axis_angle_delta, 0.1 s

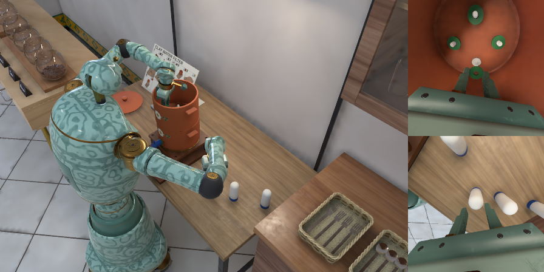R 398 -336 149, 0 0 -100, 87 -50 0, 39. L 410 47 326, -6 11 -99, -86 -52 0, 30. Base. Camera -256 -1067 1429, 44 54 -72, 77 -64 -1

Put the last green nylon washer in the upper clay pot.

right position: 0.0 0.1 -1.1; gripper: 6.2
left position: 0.1 0.0 -1.1; rotation: 0.02 0.06 1.00 0.5; gripper: 2.4
base: 0.0 0.0 0.0
